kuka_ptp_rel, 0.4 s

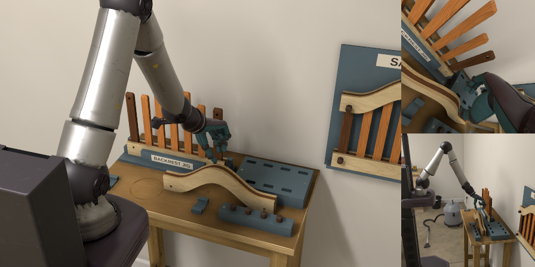R joints 8 37 -1 117 45 -20 -62, 533 -124 968, -2 -39 -92, 100 -4 0, 41, tips 15 19 124, 24 75 125, 6 74 125, -10 40 66, -21 39 59. Torso joints 783. Base. Camera -539 -475 1761, 79 29 -54, 34 -94 -2

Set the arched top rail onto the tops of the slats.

PTP_REL {A1 0.30, A2 0.94, A3 0.41, A4 -0.22, A5 -0.64, A6 -0.73, A7 0.49}
GRIP(40.9)
